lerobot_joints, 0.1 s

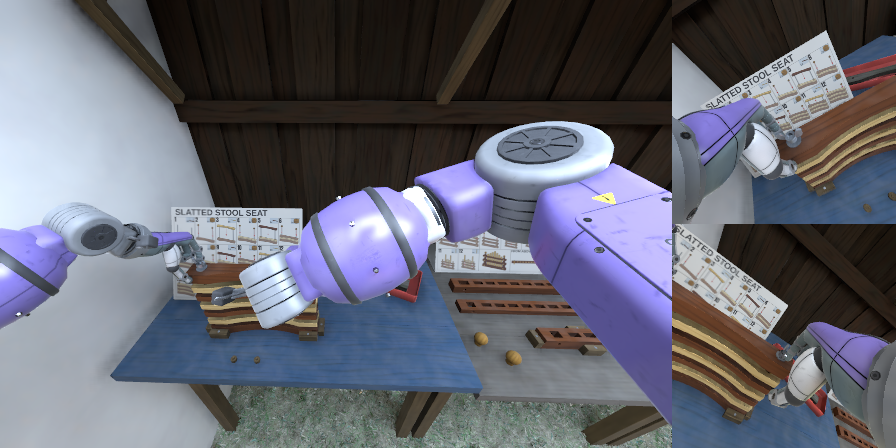R joints 111 3 -112 112 44 -87 118, 429 91 1083, 26 0 -97, 97 0 26, 35, tips 15 14 124, 13 84 125, 7 43 74, -10 40 66. L joints 44 72 -33 103 68 -60 27, 476 355 1065, 0 -14 -99, -100 0 0, 22, tips 15 -22 124, 15 -72 125, 7 -45 63, -10 -43 55. Torso joints 533. Base. Head 2 33. Camera 100 2 1449, 84 3 -55, 4 -100 0
{"right_j1.pos": 110.6, "right_j2.pos": 3.5, "right_j3.pos": -112.2, "right_j4.pos": 111.6, "right_j5.pos": 43.9, "right_j6.pos": -86.6, "right_j7.pos": 118.0, "right_grip.pos": 36, "right_thumb_x.pos": 15.4, "right_thumb_y.pos": 13.8, "right_thumb_z.pos": 124.0, "right_index_x.pos": 13.2, "right_index_y.pos": 83.7, "right_index_z.pos": 124.9, "right_middle_x.pos": 6.5, "right_middle_y.pos": 43.3, "right_middle_z.pos": 74.4, "right_ring_x.pos": -10.0, "right_ring_y.pos": 40.2, "right_ring_z.pos": 66.0, "left_j1.pos": 44.2, "left_j2.pos": 71.5, "left_j3.pos": -33.2, "left_j4.pos": 103.2, "left_j5.pos": 67.5, "left_j6.pos": -59.8, "left_j7.pos": 27.1, "left_grip.pos": 23, "left_thumb_x.pos": 14.8, "left_thumb_y.pos": -21.5, "left_thumb_z.pos": 124.1, "left_index_x.pos": 14.9, "left_index_y.pos": -72.3, "left_index_z.pos": 125.2, "left_middle_x.pos": 6.6, "left_middle_y.pos": -44.8, "left_middle_z.pos": 62.6, "left_ring_x.pos": -9.9, "left_ring_y.pos": -43.2, "left_ring_z.pos": 55.5, "t1.pos": 533.4, "forward.pos": 0.0, "left.pos": 0.0, "turn_left.pos": 0.0, "pan.pos": 2.0, "tilt.pos": 33.1}

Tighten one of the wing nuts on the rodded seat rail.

{"right_j1.pos": 109.7, "right_j2.pos": 0.9, "right_j3.pos": -111.5, "right_j4.pos": 107.0, "right_j5.pos": 44.3, "right_j6.pos": -85.4, "right_j7.pos": 116.1, "right_grip.pos": 33, "right_thumb_x.pos": 15.3, "right_thumb_y.pos": 14.0, "right_thumb_z.pos": 124.5, "right_index_x.pos": 14.7, "right_index_y.pos": 76.0, "right_index_z.pos": 124.9, "right_middle_x.pos": 6.5, "right_middle_y.pos": 43.3, "right_middle_z.pos": 74.5, "right_ring_x.pos": -10.0, "right_ring_y.pos": 40.2, "right_ring_z.pos": 65.5, "left_j1.pos": 44.0, "left_j2.pos": 71.3, "left_j3.pos": -33.3, "left_j4.pos": 103.0, "left_j5.pos": 67.2, "left_j6.pos": -59.7, "left_j7.pos": 27.4, "left_grip.pos": 7, "left_thumb_x.pos": 20.5, "left_thumb_y.pos": -46.0, "left_thumb_z.pos": 117.4, "left_index_x.pos": 17.6, "left_index_y.pos": -50.0, "left_index_z.pos": 119.2, "left_middle_x.pos": 6.7, "left_middle_y.pos": -44.6, "left_middle_z.pos": 63.2, "left_ring_x.pos": -9.9, "left_ring_y.pos": -42.4, "left_ring_z.pos": 56.2, "t1.pos": 533.2, "forward.pos": -0.1, "left.pos": 0.1, "turn_left.pos": 0.0, "pan.pos": 2.0, "tilt.pos": 33.1}
